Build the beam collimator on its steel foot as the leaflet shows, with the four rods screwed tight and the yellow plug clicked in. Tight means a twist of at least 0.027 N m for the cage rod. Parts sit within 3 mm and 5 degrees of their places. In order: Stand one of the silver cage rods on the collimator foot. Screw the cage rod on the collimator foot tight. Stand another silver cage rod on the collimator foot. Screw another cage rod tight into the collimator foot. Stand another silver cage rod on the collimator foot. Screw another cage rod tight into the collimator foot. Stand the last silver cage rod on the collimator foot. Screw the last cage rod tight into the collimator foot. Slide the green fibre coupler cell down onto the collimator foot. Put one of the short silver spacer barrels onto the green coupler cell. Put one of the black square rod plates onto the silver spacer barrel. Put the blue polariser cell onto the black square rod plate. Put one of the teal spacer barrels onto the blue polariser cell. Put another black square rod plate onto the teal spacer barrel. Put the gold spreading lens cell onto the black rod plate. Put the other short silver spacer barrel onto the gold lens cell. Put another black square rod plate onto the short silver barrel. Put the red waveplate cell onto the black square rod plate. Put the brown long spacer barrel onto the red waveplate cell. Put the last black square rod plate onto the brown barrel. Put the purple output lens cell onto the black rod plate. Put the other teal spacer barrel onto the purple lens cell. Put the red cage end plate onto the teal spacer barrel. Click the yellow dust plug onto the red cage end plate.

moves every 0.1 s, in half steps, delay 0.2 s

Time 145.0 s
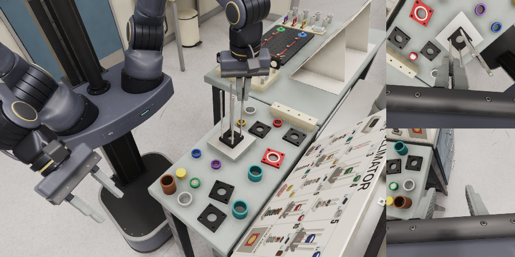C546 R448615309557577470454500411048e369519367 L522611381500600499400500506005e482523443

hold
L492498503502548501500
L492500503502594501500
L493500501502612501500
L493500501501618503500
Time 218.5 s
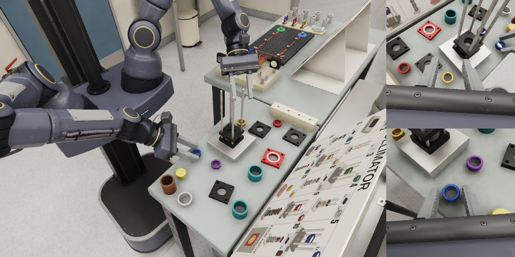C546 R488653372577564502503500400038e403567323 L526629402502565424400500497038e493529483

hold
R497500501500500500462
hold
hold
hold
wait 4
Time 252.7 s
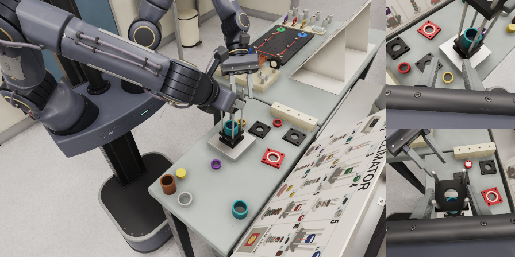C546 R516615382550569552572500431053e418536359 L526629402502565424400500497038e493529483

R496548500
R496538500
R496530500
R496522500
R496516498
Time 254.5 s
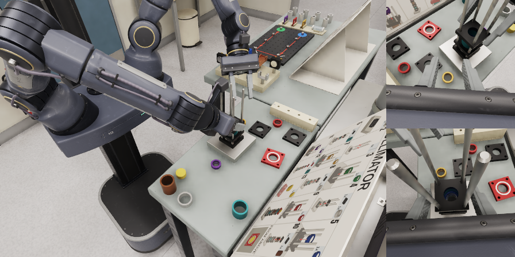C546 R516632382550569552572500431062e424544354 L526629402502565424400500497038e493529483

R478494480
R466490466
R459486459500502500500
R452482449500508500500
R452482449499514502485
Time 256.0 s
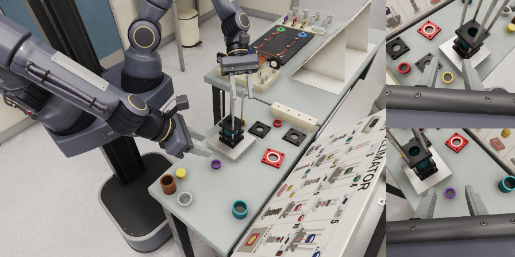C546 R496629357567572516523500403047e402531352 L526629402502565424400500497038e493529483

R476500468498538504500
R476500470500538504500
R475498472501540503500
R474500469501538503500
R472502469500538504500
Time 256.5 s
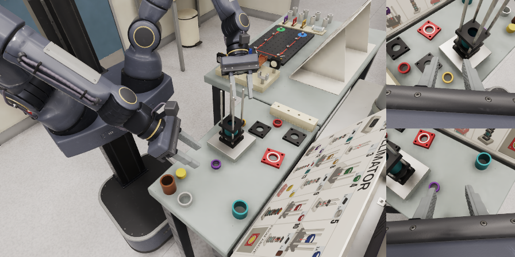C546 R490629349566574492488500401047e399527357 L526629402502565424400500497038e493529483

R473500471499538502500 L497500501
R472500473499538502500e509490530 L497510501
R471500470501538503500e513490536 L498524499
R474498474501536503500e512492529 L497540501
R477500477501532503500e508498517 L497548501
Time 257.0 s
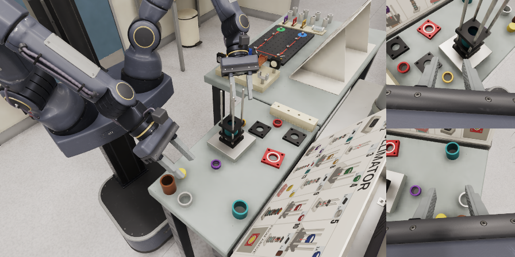C546 R483629341558576470454500411047e400524363 L525630401502565424400500497038e494529483

R480500481501526503500 L497544501
R485500485501520503500 L498534499
R489498491500514500500 L497522501
R492500494500508500500 L497512501
R494500498500504500500 L497504501
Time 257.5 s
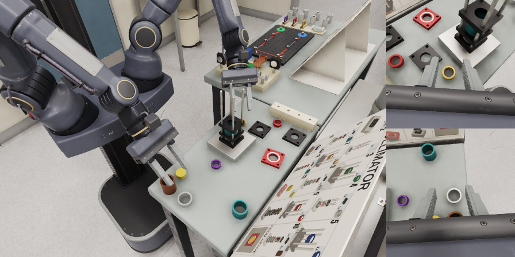C546 R478629335547578458434500425047e401523368 L526641401502565424400500497038e504538485

hold
hold
hold
L496512498
L496526498
L498536499
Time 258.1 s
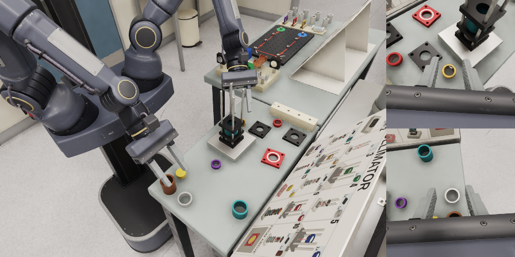C546 R478629335546577457432500427047e402523369 L526642402502565424400500497038e505539485

L498536499
L498532499
L497522501
L497514501e513526516
L497508501e510520513
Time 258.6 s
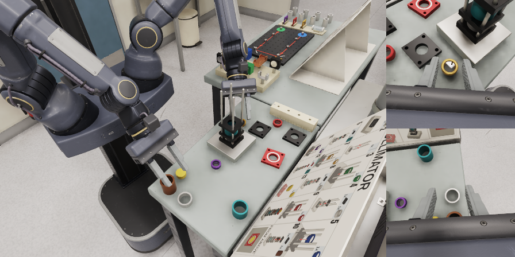C546 R478629335546577457432500427047e402523369 L526651401502565424400500497038e512548488

Le505508504
L498500499
hold
hold
L497498501498500499462
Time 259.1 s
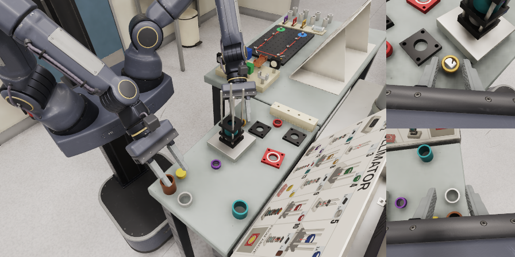C546 R478630335546577457432500427047e402523369 L526654401502565424400500497038e514552490

hold
hold
hold
hold
hold
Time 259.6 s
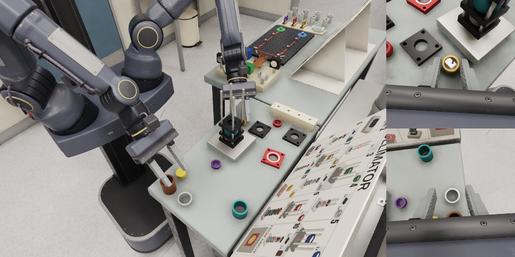C546 R478629335546577457432500427047e402523369 L526654401502564423400500497031e514552491

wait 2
L496480500
L496460500
L492436503
L489420506
L483408510
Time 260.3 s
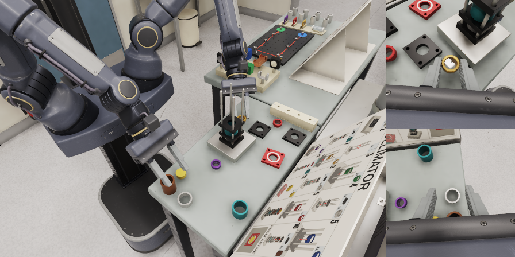C546 R478629335546577457432500427047e402523369 L525648401503564423400500497028e512548489

L479402515500502500500
L478402517
L477400512
L477402503
L476404494500502500500
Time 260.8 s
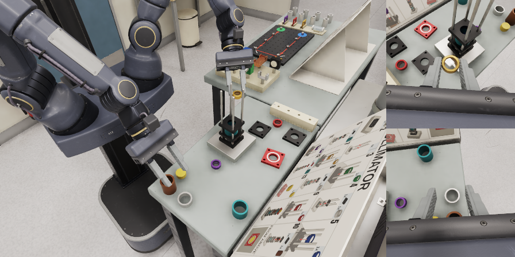C546 R478629335546577457432500427047e402523369 L522626405502564423400500497028e488526484

L480414476
L481428462
L485444459
L489458469
L491470479
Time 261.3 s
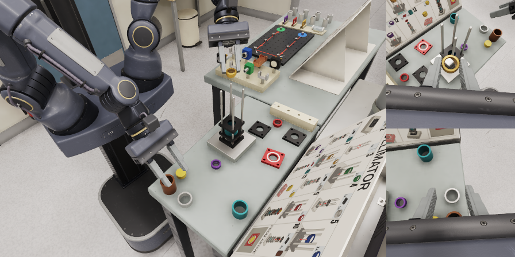C546 R478630335546577457432500427047e402523369 L516601400502565424400500498028e466517483

L492482488
L496490494
hold
hold
L497500501
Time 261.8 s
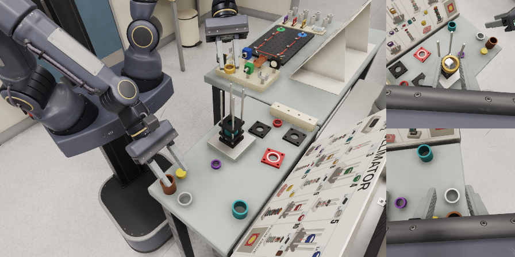C546 R478629335546577457432500427047e402523369 L515596395502564423400500498028e463517483

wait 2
L499500482500502500500
L499502462
L499504450
L498502447
L497502455
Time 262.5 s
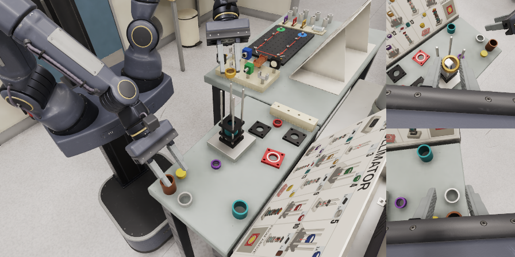C546 R478629335546577457432500427047e402523369 L515597390501564424400500499028e467518483

L499504467
L499506482
L498508495
hold
hold
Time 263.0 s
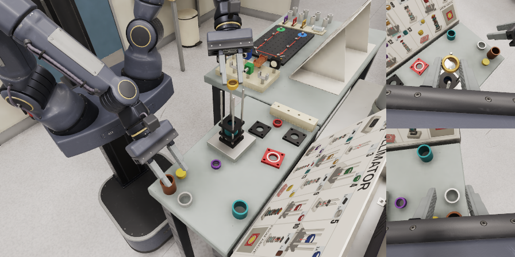C546 R478630335546577457432500427047e402523369 L515598381501564423400500499028e477520482

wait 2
L498500499
L498502499
L498504499
L497506501
L497508501
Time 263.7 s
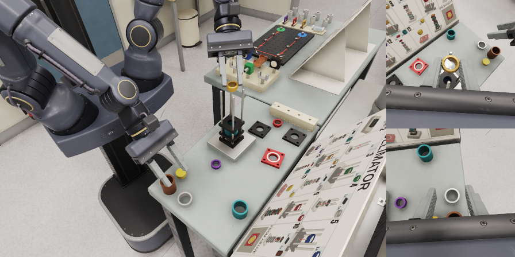C546 R478629335546577457432500427047e402523369 L515599381501564423400500499028e478521482

L497508501
L497508501
L497506501
L497506501
L497506501
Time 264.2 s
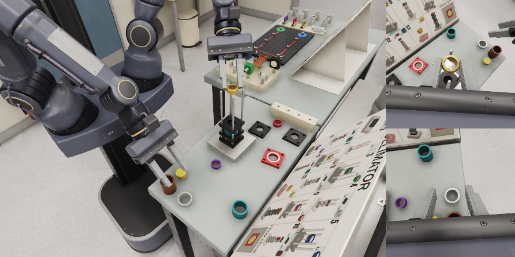C546 R478629335546577457432500427047e402523369 L515601381501564423400500499028e479521481

L497508501
L497506501
hold
hold
hold
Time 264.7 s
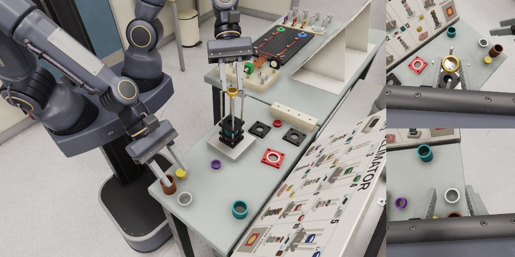C546 R478629335546577457432500427047e402523369 L515604381501564423400500499028e481522481

L497510501
L497524501
L497540501
L497548501
L497552501e554532506
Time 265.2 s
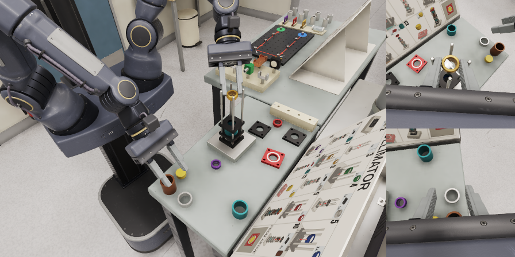C546 R478629335546577457432500427047e402523369 L515606381501564423400500499028e483523481

L497554501
L497552501
L496548500
L497542501
L497532501
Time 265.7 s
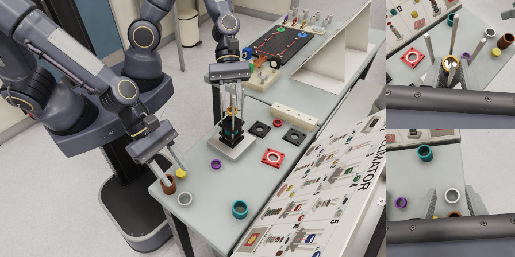C546 R478629335546577457432500427047e402523369 L515622381501564423400500499028e497531482

L497520501
L496510500
L497504501
L497502501
hold
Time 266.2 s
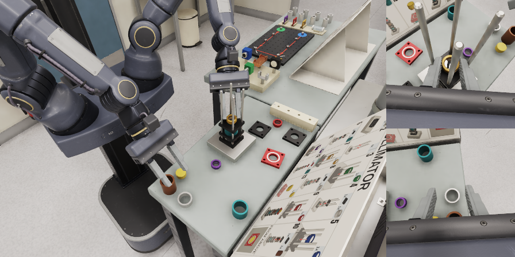C546 R478629335546577457432500427047e402523369 L515628381501564423400500499028e505539484

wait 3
L497500501
L497504501
L497506501
L497504501
hold
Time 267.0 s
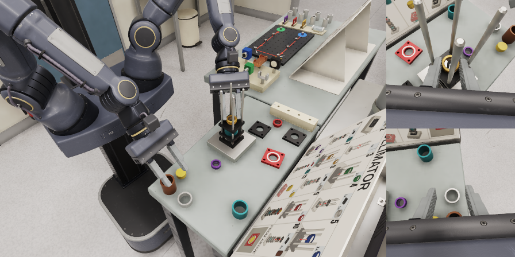C546 R478629335546577457432500427047e402523369 L515629381501564423400500499028e506540484

hold
hold
L497498501500500500514
hold
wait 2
L496498500500500500495
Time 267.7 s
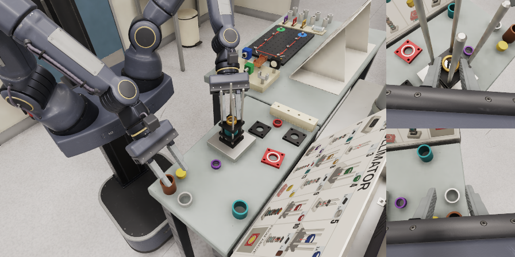C546 R478629335546577457432500427047e402523369 L515630381501564423400500499029e507540484

hold
hold
L496498500500502500505
hold
hold
hold
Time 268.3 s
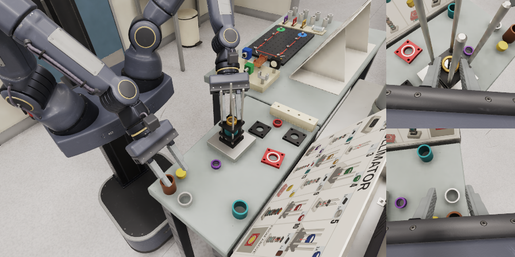C546 R478629335546577457432500427047e402523369 L515630381501564423400500499030e507540484

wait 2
L497498503
L497498507
L497498512
L497498512
L497496512
L497496512
L498498510
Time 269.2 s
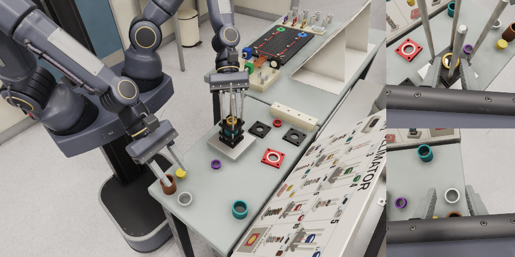C546 R478629335546577457432500427047e402523369 L515630382500564423400500499030e506540485

hold
hold
hold
L496496514
L497492527
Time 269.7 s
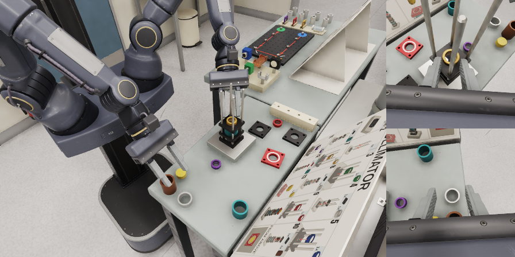C546 R478629335546577457432500427047e402523369 L515630384500564423400500499030e505539487

L495486542
L500482552500498500500
L528482553500490500500
L559486545503480499531
L582494532506472500500
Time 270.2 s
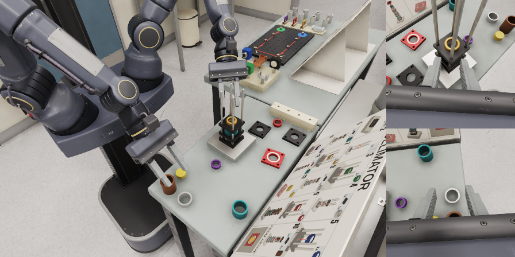C546 R478629335546577457432500427047e402523369 L516627394502564424400500498030e498535492

L594500520508466501500
L586502497506466500500
L576504475506464500500
L567506465507462503500
R496500498 L564506462507462503500
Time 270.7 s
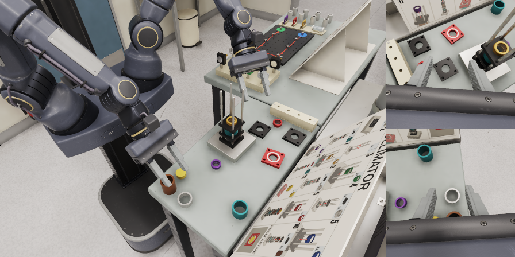C546 R478630335546577457432500427047e402523369 L538626398521568430404500471061e495532488

R496510498 L559506464506464502500
R497520501 L557506468506466502500
R497532501 L553506472506468502500
R497544501 L552504470506470502500
R497548501 L544502473506472502500
